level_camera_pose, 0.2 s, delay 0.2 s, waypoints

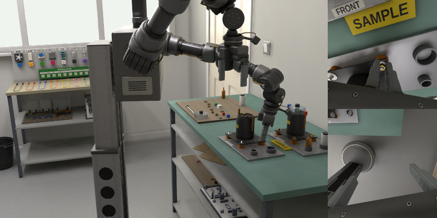R 229 274 1290, 0 100 0, 47 0 -88, 110. L 437 618 1632, -17 98 4, -23 0 -97, 12. Base. Camera 666, -1 28 96, 100 3 0
R557569572500600500547500412110 L609654658483598504477500403012 B500500500

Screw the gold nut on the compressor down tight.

R557568573500600500547500411110 L609654658485598510440500420000
